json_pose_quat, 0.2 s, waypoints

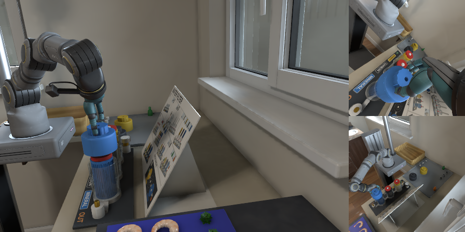R 362 -331 227, 0 0 -100, 0 100 0, 46, tips 13 10 105, 18 68 106, 3 69 105. Base. Camera 484 -1009 449, 12 95 -29, 99 -14 -5
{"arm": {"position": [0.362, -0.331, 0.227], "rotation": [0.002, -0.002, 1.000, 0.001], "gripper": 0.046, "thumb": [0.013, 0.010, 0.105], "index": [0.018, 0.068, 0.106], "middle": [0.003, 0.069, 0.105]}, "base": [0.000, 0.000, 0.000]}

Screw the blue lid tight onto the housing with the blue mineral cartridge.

{"arm": {"gripper": 0.031, "thumb": [0.013, 0.038, 0.099], "index": [0.017, 0.050, 0.102], "middle": [0.005, 0.058, 0.103]}}
